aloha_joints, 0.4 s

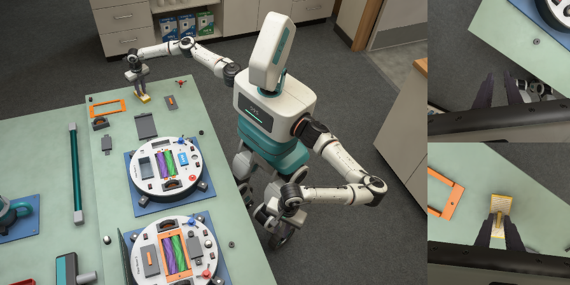R joints 83 90 -101 50 -79 77 -131, 280 -756 37, 0 0 -100, -100 0 0, 25. L joints 113 78 -97 110 100 -103 52, 382 399 208, 0 0 -100, 32 -95 0, 25. Torso joints 363. Base. Camera 948 705 1440, -41 -50 -77, -77 64 -1
[1.970, 1.368, -1.696, 1.928, 1.742, -1.793, 0.904, 0.20, 1.451, 1.564, -1.755, 0.878, -1.373, 1.340, -2.284, 0.19, 0.363, 0.000, 0.000, 0.000]

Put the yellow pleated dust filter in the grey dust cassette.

[1.970, 1.368, -1.696, 1.928, 1.742, -1.793, 0.904, 0.20, 1.451, 1.564, -1.755, 0.878, -1.373, 1.340, -2.284, 0.15, 0.363, 0.000, 0.000, 0.000]
